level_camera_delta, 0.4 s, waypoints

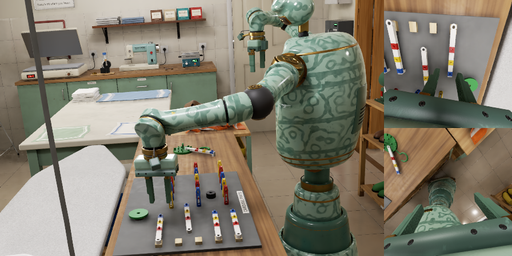R 270 270 1903, 0 100 0, 48 0 88, 110. L -120 498 1101, 2 100 1, -99 1 15, 36. Base. Camera 598, -2 27 96, 100 7 0

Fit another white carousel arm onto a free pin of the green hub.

R500500500 L491526445498480501500
